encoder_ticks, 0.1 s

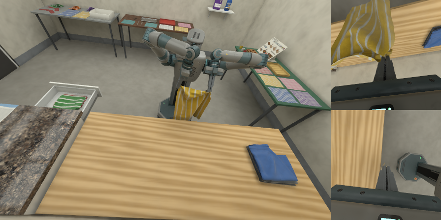R joints 137 20 -112 86 -51 98 -32, 563 -125 1175, 0 -14 -99, -100 1 0, 2. L joints 131 34 -92 125 88 -88 -90, 557 116 1170, 67 -1 -74, 2 100 0, 3. Torso joints 591. Base. Camera 1277 -220 1752, -63 3 -77, -8 99 11
3612,2278,770,3028,1471,3167,1682,2,3539,2440,1006,3470,3045,1046,1019,3,591,0,0,2048

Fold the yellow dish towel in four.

3591,2295,749,3098,1452,3099,1719,3,3500,2446,976,3535,2972,1061,1084,0,591,0,0,2048
